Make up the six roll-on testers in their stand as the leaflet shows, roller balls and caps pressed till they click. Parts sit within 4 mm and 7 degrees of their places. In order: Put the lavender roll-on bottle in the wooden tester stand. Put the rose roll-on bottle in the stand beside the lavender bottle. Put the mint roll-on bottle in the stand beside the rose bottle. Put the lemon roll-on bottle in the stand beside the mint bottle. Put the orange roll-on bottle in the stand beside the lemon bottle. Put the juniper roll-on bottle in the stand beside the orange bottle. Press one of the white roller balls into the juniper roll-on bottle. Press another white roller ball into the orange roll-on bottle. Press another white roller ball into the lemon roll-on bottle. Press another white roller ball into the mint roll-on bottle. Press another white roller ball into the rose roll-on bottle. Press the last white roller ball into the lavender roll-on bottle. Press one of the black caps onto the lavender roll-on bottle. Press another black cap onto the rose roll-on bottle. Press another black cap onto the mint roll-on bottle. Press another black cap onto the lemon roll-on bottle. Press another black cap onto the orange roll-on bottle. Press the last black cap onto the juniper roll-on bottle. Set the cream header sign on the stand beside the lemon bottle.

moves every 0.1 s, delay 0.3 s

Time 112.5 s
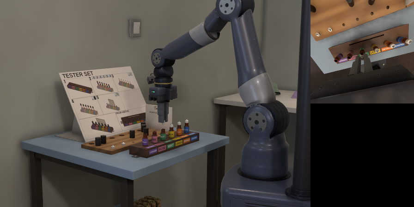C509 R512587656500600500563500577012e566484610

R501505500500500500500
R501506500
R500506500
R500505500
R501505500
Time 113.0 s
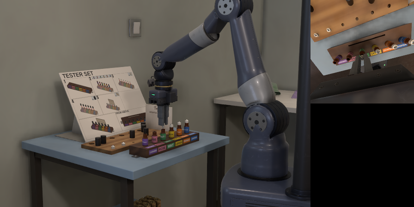C509 R512590656500600500564500577012e565484611

R501505500
R500505500
R500507500
R501509500
R501499500
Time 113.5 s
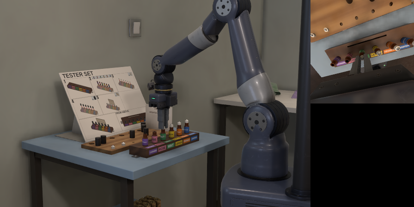C509 R512592656500600500564500577012e564485612

hold
hold
R500500500
hold
hold
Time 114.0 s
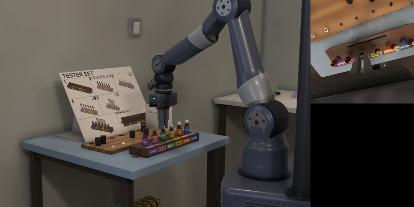C509 R512593656500600500564500577012e564485612

R501499500500500500514
hold
hold
hold
hold
hold
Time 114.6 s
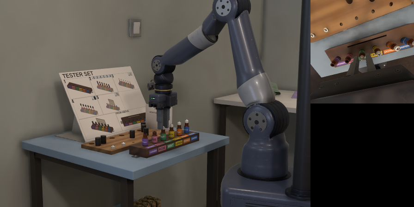C509 R512593656500600500564500577026e564485612

R500490499
R499480499
R490472499
R478472499
R465481499500499500500
R457493499
R453505498500499500500
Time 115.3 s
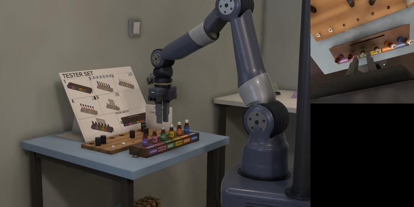C509 R508584656500600500564500577026e565484609

R455514498
R460522499500499501500
R465527499
R475529499500499501500
R484528499
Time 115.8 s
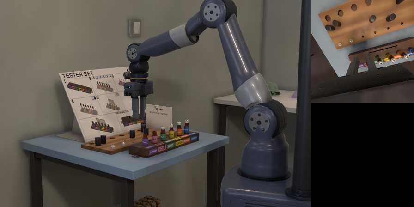C509 R485584655501600500563499578026e548492615

R493521500
R498514500
R501507500
hold
hold
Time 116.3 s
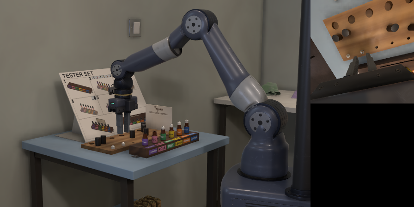C509 R475598655500600500562500579026e539499618

hold
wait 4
R501509500
R501519500
R501520500
R500514500
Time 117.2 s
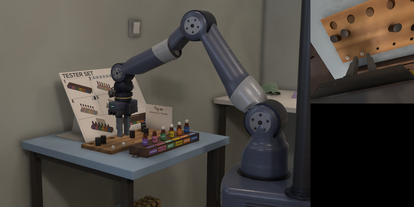C509 R475601655500600500562500579026e538499619

hold
R501501500
R501499500
R501500500500500500474
hold
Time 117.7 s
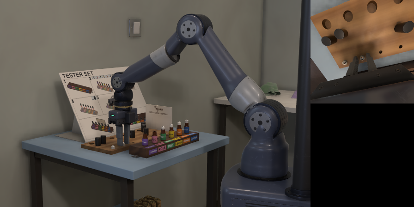C509 R475607655500600500562500579026e536502620

hold
hold
hold
hold
hold
hold
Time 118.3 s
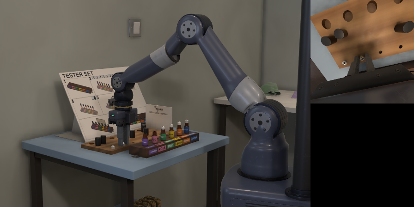C509 R475607655500600500562500579013e536502620

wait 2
R501488500
R502475499
R508462498
R516455496
R525454493500501500500
R533458490
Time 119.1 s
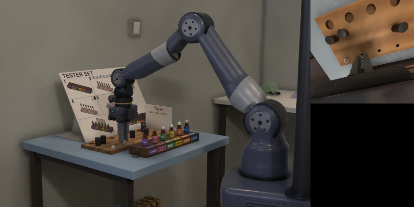C509 R475601655500600500562500579012e540498618

R541468488499501499500
R546480487499501499500
R541498488500501499500
R532513491
R518518495
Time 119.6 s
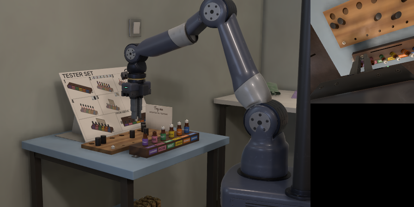C509 R492580650500600500563500578012e560485608

R507516498
R501509500
R500503500
hold
hold
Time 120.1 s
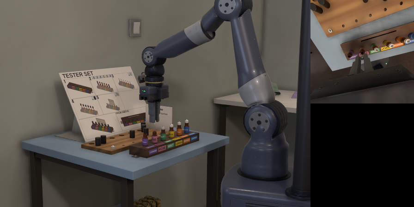C509 R504586646501600500563500577012e563484607

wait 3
R501501500
R501503500
R501505500500501500500
R501506500
R500506500
R500505500
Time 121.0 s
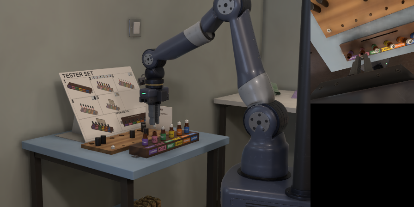C509 R504587646500600500563500577012e563484607

R501505500
R501505500
R500505501
R500505500
R501505500
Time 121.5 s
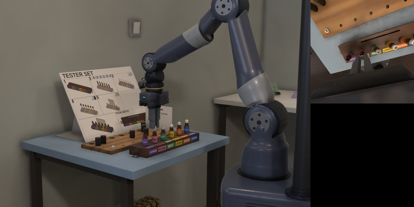C509 R504590646501600500564500577012e562485608

R501505500
R501506500
R501508500
R500500500
R500499500
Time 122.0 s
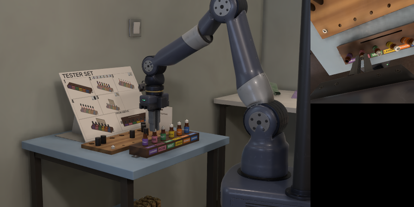C509 R504592647500600500564500577012e561485609

hold
hold
R501499500
hold
R501499500500500501514
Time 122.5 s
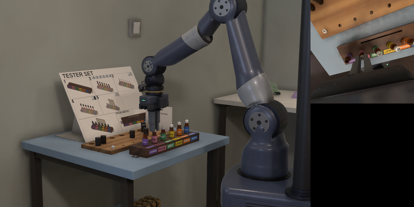C509 R504593647500600500564500577012e561485609

hold
R501500500500500500500
hold
hold
R500499500
hold
